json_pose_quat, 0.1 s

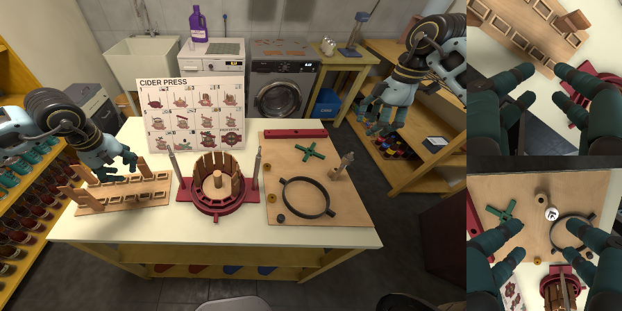R 499 -449 1104, -1 1 -100, -99 15 1, 45, tips 19 -30 131, 19 30 131, -19 30 131, -19 -30 131. L 477 267 1025, 19 -3 -98, 65 -75 14, 19, tips 19 17 131, 19 -18 131, -19 -18 131, -19 17 131. Base. Head -6 48. Camera 132 -9 1426, 67 -7 -74, -11 -99 0
{"right": {"position": [0.499, -0.449, 1.104], "rotation": [0.001, -0.650, 0.760, 0.005], "gripper": 0.045, "thumb": [0.019, -0.030, 0.131], "index": [0.019, 0.030, 0.131], "middle": [-0.019, 0.030, 0.131], "ring": [-0.019, -0.030, 0.131]}, "left": {"position": [0.477, 0.267, 1.025], "rotation": [0.045, 0.932, 0.350, 0.083], "gripper": 0.019, "thumb": [0.019, 0.017, 0.131], "index": [0.019, -0.018, 0.131], "middle": [-0.019, -0.018, 0.131], "ring": [-0.019, 0.017, 0.131]}, "base": [0.000, 0.000, 0.000], "head": [-0.109, 0.830]}

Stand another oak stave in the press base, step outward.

{"right": {"thumb": [0.019, -0.031, 0.131]}, "left": {"position": [0.510, 0.343, 1.012], "rotation": [0.032, 0.854, 0.517, 0.045], "middle": [-0.019, -0.017, 0.132]}}
